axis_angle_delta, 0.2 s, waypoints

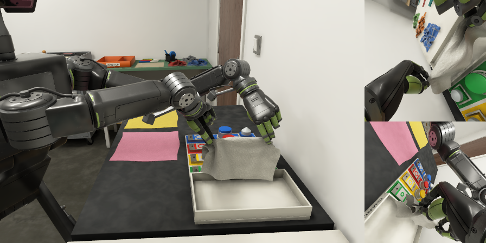R 522 254 159, 42 27 -86, -54 84 0, 0, tips 15 33 125, 23 46 124, 6 46 125, -10 43 56, -22 41 51. L 672 351 157, 42 27 -87, -54 84 0, 0, tips 18 -47 123, 24 -60 125, 6 -41 122, -11 -43 56, -22 -41 51. Base. Camera 804 -361 494, -48 79 -38, 86 51 -2

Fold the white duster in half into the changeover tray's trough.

right position: 0.3 -0.1 -1.2; rotation: -0.17 -0.87 -0.47 0.1; thumb: 0.1 1.2 -0.4; index: -0.1 -0.4 -0.2; middle: -0.1 -0.4 -0.2; ring: -0.1 0.0 0.0; little: 0.0 0.0 0.0
left position: 0.3 -0.1 -1.3; rotation: 0.34 -0.94 -0.06 0.1; thumb: -0.2 -0.6 -0.3; index: -0.1 0.5 -0.2; middle: 0.0 0.0 0.0; ring: 0.0 0.0 0.0; little: 0.0 0.0 0.0
base: 0.0 0.0 0.0
